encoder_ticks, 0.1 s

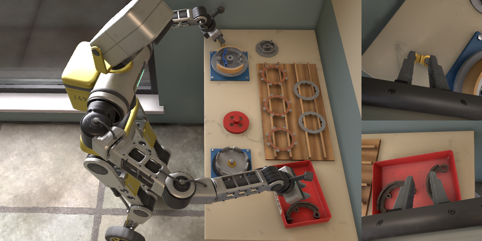R joints 80 24 -95 56 -98 36 7, 697 -128 123, 59 31 -74, 47 -88 0, 27. L joints -37 36 43 107 -140 65 19, 273 592 30, 41 32 -85, 61 -79 0, 24. Torso joints 455. Base. Camera 483 -820 1435, -16 54 -82, 97 25 -2
2959,2325,973,2684,935,2457,2130,27,1628,2461,2543,3270,452,2787,2261,24,455,0,0,2048

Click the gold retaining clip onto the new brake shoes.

2959,2325,973,2684,936,2457,2129,27,1626,2457,2544,3272,450,2782,2260,0,455,0,0,2048
